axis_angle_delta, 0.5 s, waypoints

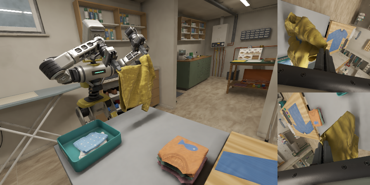R 453 -57 364, 69 7 -72, -72 10 -68, 2. L 456 166 435, 71 -8 -70, 71 2 71, 3. Base. Camera 1044 -481 460, -69 66 -31, 71 70 -7

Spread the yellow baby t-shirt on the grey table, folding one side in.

right position: 0.4 0.0 0.8; rotation: -0.79 -0.43 0.44 3.3; gripper: 0.0
left position: 0.0 0.0 0.0; rotation: -0.32 0.05 0.95 3.2; gripper: 0.0
base: 0.0 0.0 0.0
